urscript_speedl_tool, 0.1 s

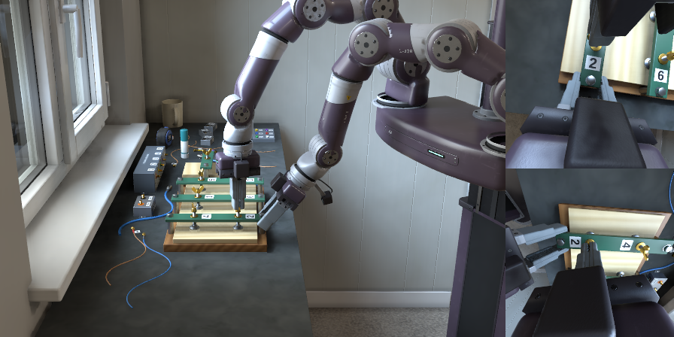R -32 588 1365, 0 100 -1, -96 0 -26, 3. L 31 632 1365, -62 79 0, -1 0 100, 34. Base. Camera 687, 0 34 94, 100 0 0

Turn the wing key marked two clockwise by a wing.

speedl(in_tool([-0.001, 0.000, 0.000, 0.00, 0.05, 2.06]), a=5) # right
rq_move(240) # right
speedl(in_tool([0.000, 0.000, 0.000, 0.00, 0.00, 0.00]), a=5) # left
rq_move(255) # left
set_base([0.000, 0.000, 0.00])
